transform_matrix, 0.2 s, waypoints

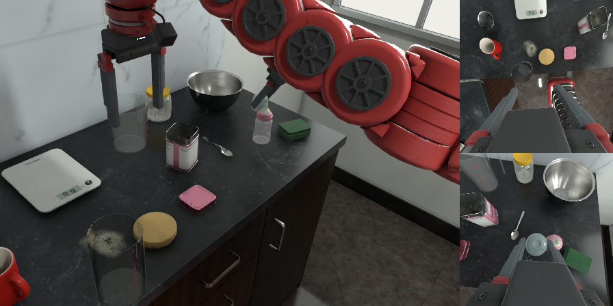R 716 -149 172, 50 1 -87, 3 -100 1, 44. L 610 369 385, 0 0 -100, 0 -100 0, 80. Camera 127 736 735, 50 -64 -58, -75 -65 8
right matrix: 0.868 0.028 0.495 0.716 0.028 -1.000 0.008 -0.149 0.495 0.007 -0.869 0.172; gripper: 0.044
left matrix: 1.000 0.000 -0.001 0.610 0.000 -1.000 -0.002 0.369 -0.001 0.002 -1.000 0.385; gripper: 0.080

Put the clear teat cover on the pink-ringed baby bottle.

right matrix: 0.869 -0.042 0.494 0.730 -0.033 -0.999 -0.027 -0.198 0.494 0.007 -0.869 0.175; gripper: 0.042
left matrix: 1.000 0.000 -0.001 0.610 0.000 -1.000 -0.002 0.369 -0.001 0.002 -1.000 0.386
